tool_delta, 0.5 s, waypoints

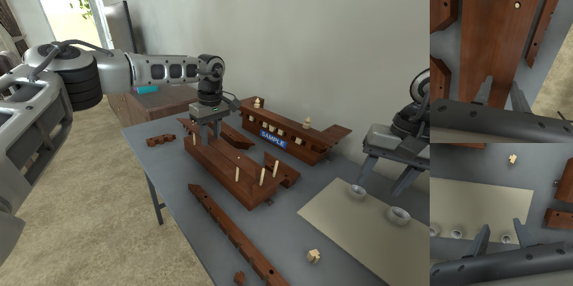R 349 285 280, 0 100 0, -83 0 56, 48. L -13 300 486, 0 100 0, -81 0 -59, 35. Base. Head 24 33. Camera 1247, 0 54 84, 100 0 0

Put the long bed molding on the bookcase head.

R500500500500500500500 L500501514499500500465 B500500500
